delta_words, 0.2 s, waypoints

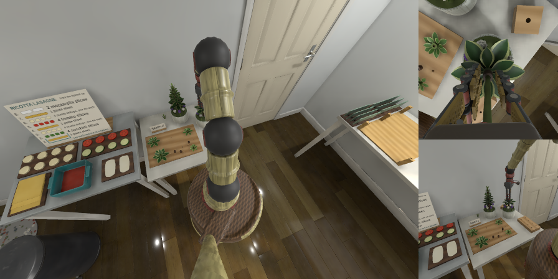R -45 754 745, 0 100 0, 59 0 81, 24. Base. Camera 959, 0 86 51, 100 0 0

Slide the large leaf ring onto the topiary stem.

R up 10 B500500500
